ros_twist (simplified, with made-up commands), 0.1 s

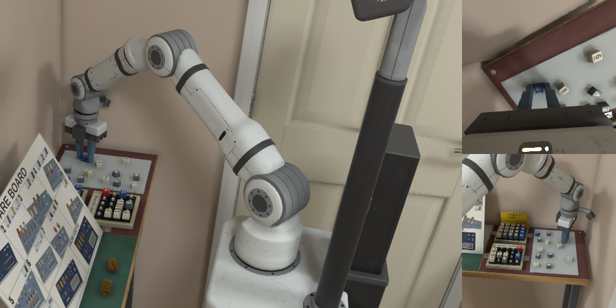R 606 -372 15, 0 0 -100, -97 25 0, 24. Base. Camera 120 1109 977, 4 -86 -51, -98 -12 13

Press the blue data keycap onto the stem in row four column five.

twist: {linear: {x: 0.002, y: 0.000, z: 0.003}, angular: {x: 0.00, y: 0.00, z: 0.00}}
gripper: {position: 0.000}
cmd_vel: {linear: {x: 0.000, y: 0.000}, angular: {z: 0.00}}
